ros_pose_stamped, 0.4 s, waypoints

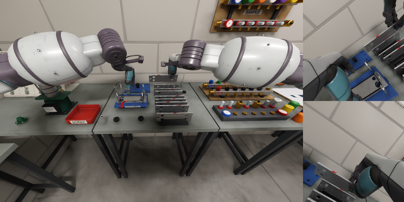R 848 -136 988, 43 0 -90, 90 -1 43, 0, tips 22 46 153, 30 65 155, 6 66 155. L 776 107 943, 0 3 -100, -100 2 0, 73, tips 21 -10 153, 30 -103 155, 5 -104 155. Base. Head -1 37. Camera 268 -2 1229, 79 -2 -61, -2 -100 0
right_pose: {position: {x: 0.8484, y: -0.1365, z: 0.9875}, orientation: {x: 0.692, y: 0.686, z: 0.157, w: 0.158}}
right_gripper: {position: 0.0000}
right_thumb: {thumb_x: 0.0216, thumb_y: 0.0455, thumb_z: 0.1530}
right_index: {index_x: 0.0302, index_y: 0.0654, index_z: 0.1546}
right_middle: {middle_x: 0.0056, middle_y: 0.0656, middle_z: 0.1547}
left_pose: {position: {x: 0.7757, y: 0.1071, z: 0.9428}, orientation: {x: -0.699, y: 0.715, z: 0.010, w: 0.012}}
left_gripper: {position: 0.0730}
left_thumb: {thumb_x: 0.0212, thumb_y: -0.0101, thumb_z: 0.1534}
left_index: {index_x: 0.0302, index_y: -0.1034, index_z: 0.1548}
left_middle: {middle_x: 0.0053, middle_y: -0.1036, middle_z: 0.1550}
base: {forward: 0.0000, left: 0.0000, turn_left: 0.000}
head: {pan: -0.025, tilt: 0.654}

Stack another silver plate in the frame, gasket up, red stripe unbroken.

right_pose: {position: {x: 0.8111, y: -0.0895, z: 0.9950}, orientation: {x: 0.651, y: 0.645, z: 0.282, w: 0.285}}
right_thumb: {thumb_x: 0.0227, thumb_y: 0.0590, thumb_z: 0.1488}
right_index: {index_x: 0.0297, index_y: 0.0573, index_z: 0.1515}
right_middle: {middle_x: 0.0059, middle_y: 0.0613, middle_z: 0.1527}
left_pose: {position: {x: 0.8107, y: 0.0599, z: 1.0180}, orientation: {x: -0.694, y: 0.704, z: 0.113, w: -0.098}}
left_gripper: {position: 0.0842}
left_thumb: {thumb_x: 0.0213, thumb_y: -0.0048, thumb_z: 0.1533}
left_index: {index_x: 0.0302, index_y: -0.1105, index_z: 0.1548}
left_middle: {middle_x: 0.0053, middle_y: -0.1096, middle_z: 0.1550}
base: {forward: 0.0000, left: 0.0001, turn_left: 0.000}
head: {pan: -0.026, tilt: 0.654}
